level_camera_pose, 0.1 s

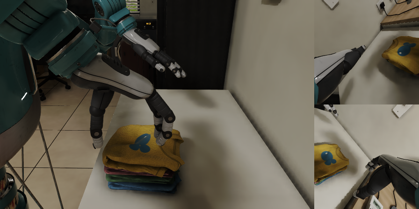R -42 205 303, 0 100 0, 98 0 19, 79, tips 15 0 125, 21 94 125, 4 94 125. L -31 225 628, 0 100 0, -96 0 27, 29, tips 55 -104 74, 27 -143 96, 5 -153 102. Base. Camera 1152, 0 44 90, 100 0 0
R489551326500600500598500519079t500500500i500500500m500500500 L492556407500600500404500527029t500500500i500500500m500500500 B500500500

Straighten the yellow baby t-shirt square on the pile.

done
